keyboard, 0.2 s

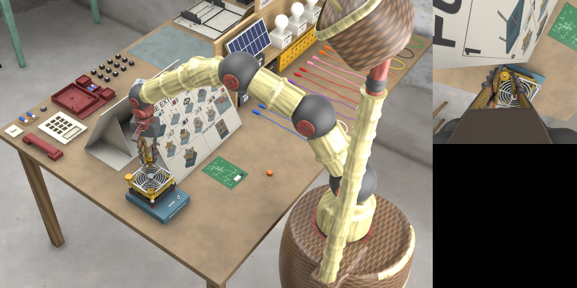R -239 1384 1339, 1 100 0, 97 -1 -24, 22. Base. Camera 2323, 0 70 71, 100 0 0

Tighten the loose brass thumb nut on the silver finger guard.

> e24 z10
